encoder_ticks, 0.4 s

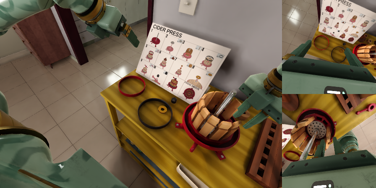R joints 98 28 -83 99 -124 117 70, 469 -91 1003, -7 5 -100, -61 -79 1, 26. L joints 101 80 -65 134 -135 103 21, 456 329 1131, 63 0 -77, -1 -100 0, 110. Torso joints 298. Base. Camera 147 44 1331, 55 37 -75, 55 -83 0
3162,2366,1105,3180,632,3383,2845,26,3195,2955,1303,3576,510,3220,2291,110,298,0,0,2048

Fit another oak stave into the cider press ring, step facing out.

3224,2509,1082,3272,667,3397,2665,26,3194,2955,1303,3575,510,3219,2290,110,298,0,0,2048
